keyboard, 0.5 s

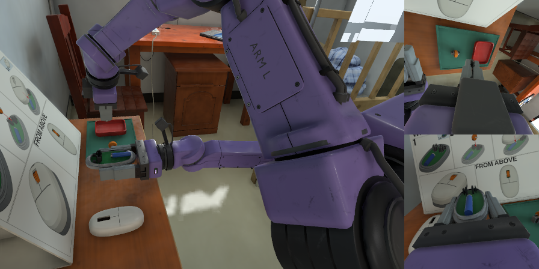R -175 399 456, -94 0 -33, -33 0 94, 61. L -214 354 603, -14 93 35, -30 -37 88, 7. Base. Camera 1235, 7 54 84, 99 -12 0

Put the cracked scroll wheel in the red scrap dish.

R> x10 L> a9 f27 w49 x1
